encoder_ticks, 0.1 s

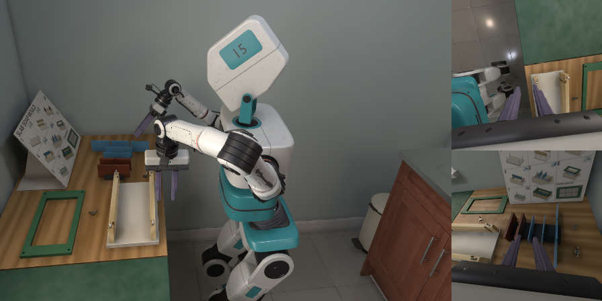R joints 4 52 29 121 -109 93 18, 459 -400 155, 62 24 -75, 3 -96 -28, 32. L joints 151 36 -128 119 -46 72 152, 349 148 229, 2 -5 -100, 100 2 2, 34. Torso joints 325. Base. Camera 372 1125 1004, -18 -84 -52, -98 16 7
2090,2636,2380,3427,813,3104,2258,32,3762,2457,597,3406,1522,2872,3779,34,325,0,0,2048

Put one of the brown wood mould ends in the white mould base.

2168,2633,2251,3415,739,3090,2305,32,3761,2458,596,3407,1521,2871,3779,34,325,0,0,2048
